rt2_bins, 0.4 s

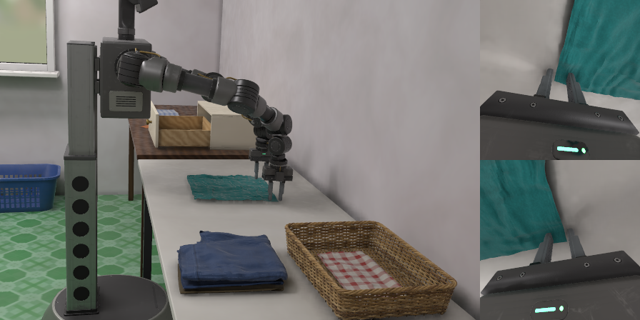R 613 -224 13, -1 0 -100, 100 -7 -1, 30. L 634 67 13, -1 0 -100, -100 5 1, 27. Base. Camera -23 -2166 666, 24 94 -24, 97 -23 6

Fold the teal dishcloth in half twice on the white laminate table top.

0 124 128 127 128 128 128 210 124 129 128 128 128 128 215 128 128 128
